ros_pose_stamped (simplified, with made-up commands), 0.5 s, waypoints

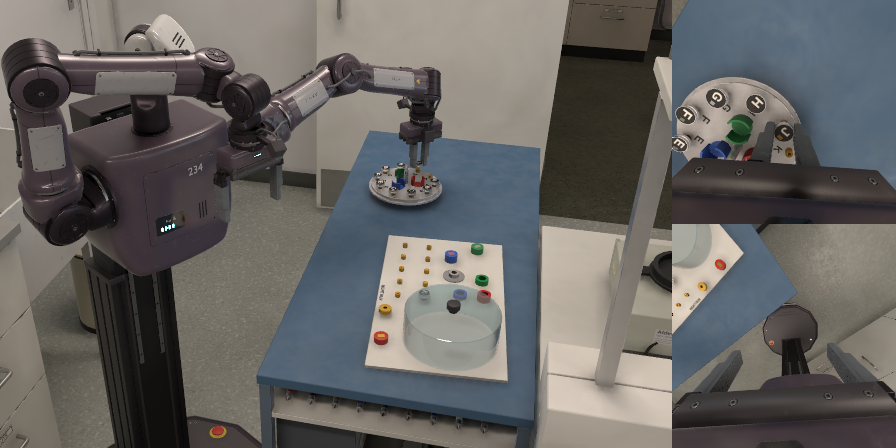R 305 37 1217, 0 0 -100, 0 -100 0, 110. L 61 834 941, 0 0 -100, 30 95 0, 23. Base. Camera 1333 -785 1952, -60 61 -51, 71 71 1
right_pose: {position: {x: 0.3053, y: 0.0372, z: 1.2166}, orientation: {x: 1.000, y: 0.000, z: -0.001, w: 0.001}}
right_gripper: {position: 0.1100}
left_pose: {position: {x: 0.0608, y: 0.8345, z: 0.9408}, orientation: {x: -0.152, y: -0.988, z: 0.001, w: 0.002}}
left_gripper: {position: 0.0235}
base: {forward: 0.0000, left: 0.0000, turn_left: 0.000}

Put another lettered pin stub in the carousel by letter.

right_pose: {position: {x: 0.3052, y: 0.0374, z: 1.2166}, orientation: {x: 1.000, y: 0.000, z: 0.000, w: 0.001}}
left_pose: {position: {x: 0.0608, y: 0.8345, z: 0.9288}, orientation: {x: -0.157, y: -0.988, z: 0.002, w: -0.002}}
left_gripper: {position: 0.0000}
base: {forward: -0.0006, left: 0.0006, turn_left: 0.000}
